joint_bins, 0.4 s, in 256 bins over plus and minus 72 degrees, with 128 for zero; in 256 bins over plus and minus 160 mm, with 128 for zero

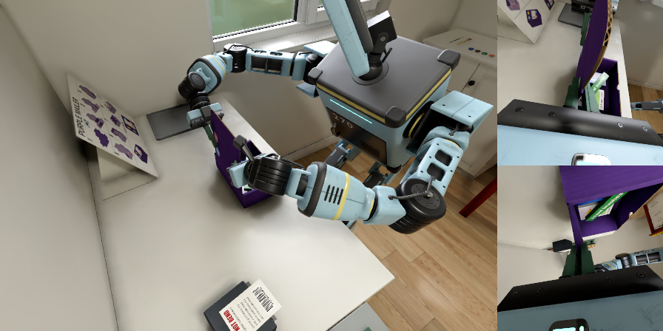R joints 128 54 -89 88 138 -62 -60, 590 -189 962, 9 81 -58, -99 11 0, 6. L joints 124 19 -77 68 -53 66 -53, 607 -42 986, -9 -81 -58, -99 11 0, 8. Torso joints 303. Base. Camera 872 386 1512, -40 -56 -72, -81 59 -1

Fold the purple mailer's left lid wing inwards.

128 128 128 129 128 128 129 107 128 128 128 128 128 128 128 0 128 128 128 128
